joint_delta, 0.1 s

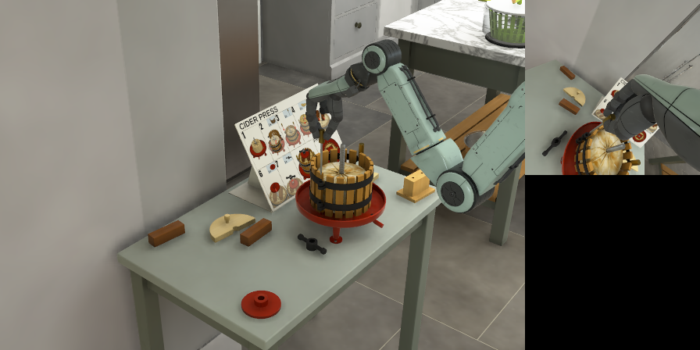R joints 9 21 118 6 -98 -6, 652 -46 312, 8 1 -100, 100 0 8, 5, tips 19 40 148, 31 64 150, 8 65 150, -13 51 69. Torso joints 670. Base. Camera -206 1254 1072, 55 -68 -49, -78 -62 -2

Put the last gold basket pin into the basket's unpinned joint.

R499486497499518499495t501506498i499496499m500497499r500500500 B500500500
